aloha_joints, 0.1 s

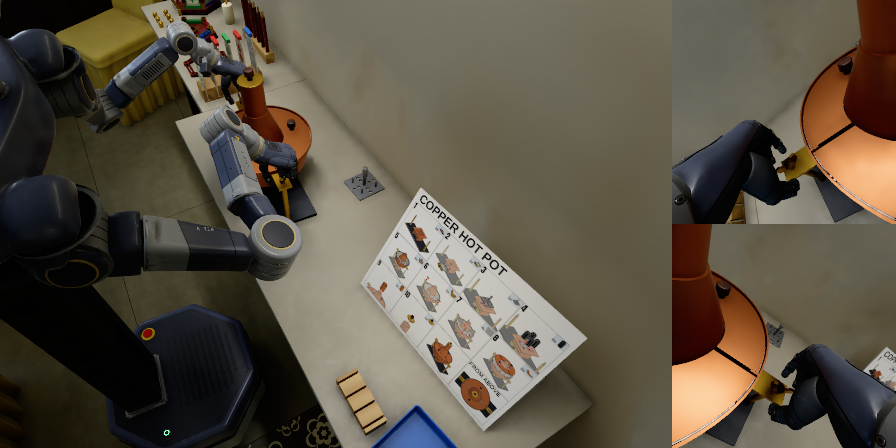R joints 6 70 -84 95 33 -94 83, 471 55 952, 0 0 -100, 100 0 0, 26, tips 15 18 124, 15 76 126, 6 43 74, -10 40 66, -22 39 60. L joints -98 -48 117 100 50 -79 -3, 471 417 952, 0 0 -100, -100 0 0, 26, tips 15 -19 125, 15 -75 125, 6 -44 74, -10 -40 66, -22 -39 60. Torso joints 599. Base. Camera 287 -706 1741, 25 57 -79, 91 -41 -1
[-1.704, -0.844, 2.045, 1.742, 0.872, -1.386, -0.057, 0.27, 0.015, -0.019, 0.125, 0.015, -0.075, 0.125, 0.006, -0.044, 0.074, -0.010, -0.040, 0.066, -0.022, -0.039, 0.060, 0.101, 1.217, -1.463, 1.658, 0.575, -1.642, 1.444, 0.27, 0.015, 0.018, 0.124, 0.015, 0.076, 0.126, 0.006, 0.043, 0.074, -0.010, 0.040, 0.066, -0.022, 0.039, 0.060, 0.599, 0.000, 0.000, 0.000]

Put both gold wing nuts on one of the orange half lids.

[-1.701, -0.844, 2.044, 1.746, 0.872, -1.388, -0.056, 0.27, 0.015, -0.019, 0.125, 0.015, -0.075, 0.125, 0.006, -0.044, 0.074, -0.010, -0.040, 0.066, -0.021, -0.039, 0.059, 0.100, 1.217, -1.463, 1.658, 0.575, -1.642, 1.444, 0.27, 0.015, 0.018, 0.124, 0.015, 0.075, 0.126, 0.006, 0.043, 0.074, -0.010, 0.040, 0.066, -0.021, 0.039, 0.060, 0.599, 0.000, 0.000, 0.000]
